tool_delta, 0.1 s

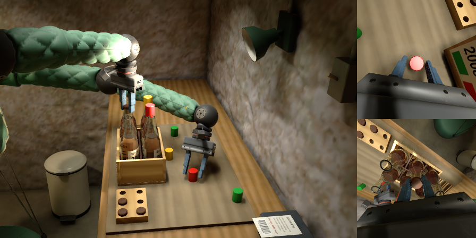R -164 501 1128, 0 100 0, -80 0 60, 27. L 70 715 1051, -21 82 -53, -93 0 37, 47. Camera 756, 1 43 90, 100 -3 0

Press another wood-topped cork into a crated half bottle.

R500500501500500500474 L500500500
